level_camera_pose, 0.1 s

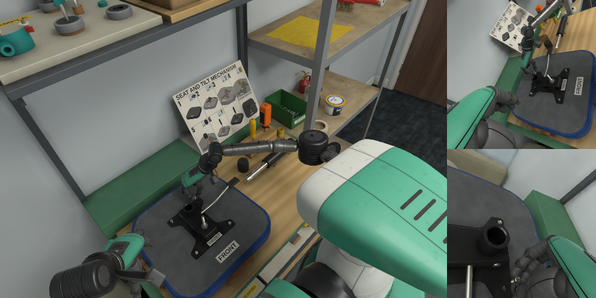R -181 900 684, 2 100 0, -99 2 -15, 2, tips 15 38 124, 24 57 125, 7 54 125, -10 42 60, -22 40 54. L -223 609 273, 0 100 1, -2 1 -100, 96, tips 15 12 123, 21 -106 124, 4 -106 125, -13 -107 122, -28 -104 102. Base. Camera 1027, -5 69 72, 100 8 0
R455725421502600500401502485002t500500500i500500500m500500500r500500500l500500500 L444652318500600501498501400096t500500500i500500500m500500500r500500500l500500500 B500500500

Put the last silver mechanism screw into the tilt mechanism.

R455726421502600500401502485000t500504499i499498500m500498499
